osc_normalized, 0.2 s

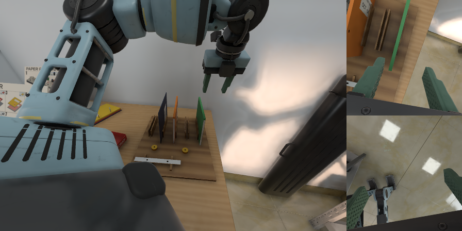R 471 -373 186, 0 0 -100, 0 -100 0, 110. L 539 317 268, 20 29 -94, 80 -59 -1, 56. Base. Head 56 33. Camera 200 74 408, 47 70 -54, 83 -56 0

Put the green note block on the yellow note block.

[0.000, 0.000, 0.000, 0.000, 0.000, 0.000, -1.00, 0.002, -0.051, -0.232, -0.011, 0.009, -0.071, -0.02, 0.000, 0.000, 0.000, 0.000, 0.000]
